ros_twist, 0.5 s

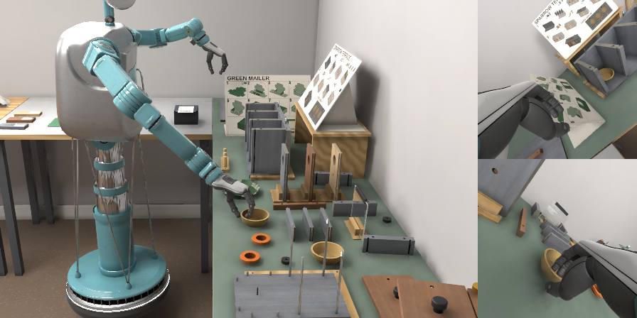R 540 -588 26, 25 -15 -96, 83 -47 30, 23, tips 15 28 124, 21 66 125, 4 66 125. L 459 308 303, 0 0 -100, -100 0 0, 22, tips 15 -28 125, 21 -65 126, 4 -65 126. Base. Camera 447 -2072 788, 5 93 -36, 100 -5 2

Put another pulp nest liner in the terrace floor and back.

right_twist: {linear: {x: 0.000, y: 0.000, z: 0.000}, angular: {x: 0.00, y: 0.00, z: 0.00}}
right_gripper: {position: 0.009}
right_thumb: {thumb_x: 0.000, thumb_y: 0.009, thumb_z: 0.000}
right_index: {index_x: 0.000, index_y: -0.015, index_z: 0.000}
right_middle: {middle_x: 0.000, middle_y: -0.012, middle_z: 0.000}
left_twist: {linear: {x: 0.000, y: 0.000, z: 0.000}, angular: {x: 0.00, y: 0.00, z: 0.00}}
left_gripper: {position: 0.022}
left_thumb: {thumb_x: 0.000, thumb_y: 0.000, thumb_z: 0.000}
left_index: {index_x: 0.000, index_y: 0.000, index_z: 0.000}
left_middle: {middle_x: 0.000, middle_y: 0.000, middle_z: 0.000}
cmd_vel: {linear: {x: 0.000, y: 0.000}, angular: {z: 0.000}}
